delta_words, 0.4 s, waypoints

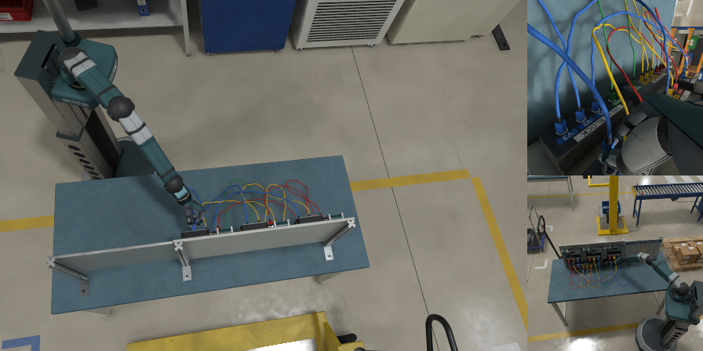R -118 1724 439, -8 61 -79, 92 34 17, 0, tips 17 37 124, 16 58 125, 7 45 63. Base. Camera 2802, 10 92 37, 99 -11 0

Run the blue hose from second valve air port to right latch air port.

R right 1 away 6 tipaway 0 close 1t497533483i507465480m500500500 B500500500
